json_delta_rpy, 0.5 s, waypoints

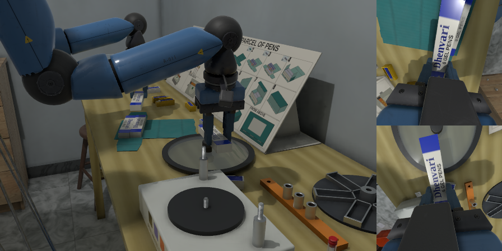R 482 -333 113, 7 11 -99, 92 -40 2, 33. L 540 139 96, -2 -3 -100, -83 56 0, 33. Base. Camera 14 -869 413, 55 76 -36, 81 -59 -1

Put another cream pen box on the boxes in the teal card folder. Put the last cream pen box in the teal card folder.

{"right": {"position": {"x": -53.9, "y": 120.6, "z": -0.1}, "rotation": {"roll": 0.0, "pitch": -0.5, "yaw": -4.9}, "grip": 0.11}, "left": {"position": {"x": -0.3, "y": -18.2, "z": -11.4}, "rotation": {"roll": 0.1, "pitch": 0.0, "yaw": -0.9}, "grip": 0.11}, "base": {"forward": -0.2, "left": 0.1, "turn_left": 0.0}}
